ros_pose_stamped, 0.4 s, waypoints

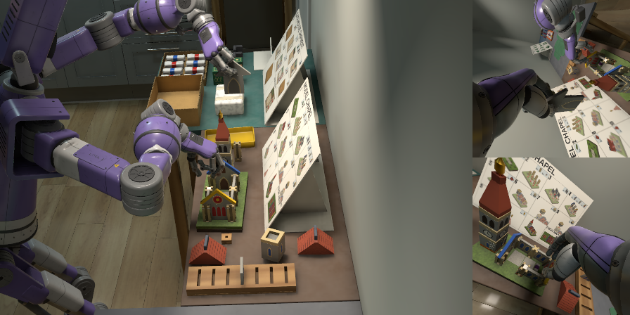R 447 -265 164, 1 0 -100, 83 -55 1, 27, tips 15 26 124, 24 67 125, 7 68 126, -10 40 66. L 612 -144 381, 54 -34 -77, 54 84 1, 1, tips 16 -38 124, 23 -54 125, 9 -54 125, -9 -34 65. Base. Camera -103 -1550 1166, 37 74 -57, 87 -49 -7
right_pose: {position: {x: 0.4469, y: -0.2648, z: 0.1641}, orientation: {x: 0.881, y: 0.474, z: 0.004, w: 0.002}}
right_gripper: {position: 0.0267}
right_thumb: {thumb_x: 0.0154, thumb_y: 0.0259, thumb_z: 0.1239}
right_index: {index_x: 0.0240, index_y: 0.0675, index_z: 0.1254}
right_middle: {middle_x: 0.0067, middle_y: 0.0678, middle_z: 0.1257}
right_ring: {ring_x: -0.0097, ring_y: 0.0399, ring_z: 0.0660}
left_pose: {position: {x: 0.6124, y: -0.1441, z: 0.3805}, orientation: {x: 0.267, y: 0.902, z: -0.094, w: 0.327}}
left_gripper: {position: 0.0009}
left_thumb: {thumb_x: 0.0155, thumb_y: -0.0381, thumb_z: 0.1240}
left_index: {index_x: 0.0234, index_y: -0.0540, index_z: 0.1254}
left_middle: {middle_x: 0.0091, middle_y: -0.0540, middle_z: 0.1248}
left_ring: {ring_x: -0.0095, ring_y: -0.0341, ring_z: 0.0653}
base: {forward: 0.0000, left: 0.0000, turn_left: 0.000}

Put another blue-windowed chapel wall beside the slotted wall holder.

right_pose: {position: {x: 0.4476, y: -0.2608, z: 0.1099}, orientation: {x: 0.882, y: 0.471, z: 0.003, w: -0.001}}
right_gripper: {position: 0.0262}
right_thumb: {thumb_x: 0.0153, thumb_y: 0.0260, thumb_z: 0.1239}
right_index: {index_x: 0.0240, index_y: 0.0680, index_z: 0.1250}
right_ring: {ring_x: -0.0097, ring_y: 0.0400, ring_z: 0.0660}
left_pose: {position: {x: 0.6120, y: -0.1443, z: 0.3811}, orientation: {x: 0.267, y: 0.901, z: -0.094, w: 0.327}}
left_gripper: {position: 0.0000}
left_thumb: {thumb_x: 0.0188, thumb_y: -0.0655, thumb_z: 0.1112}
left_index: {index_x: 0.0211, index_y: -0.0408, index_z: 0.1193}
left_middle: {middle_x: 0.0056, middle_y: -0.0411, middle_z: 0.1179}
left_ring: {ring_x: -0.0095, ring_y: -0.0341, ring_z: 0.0654}
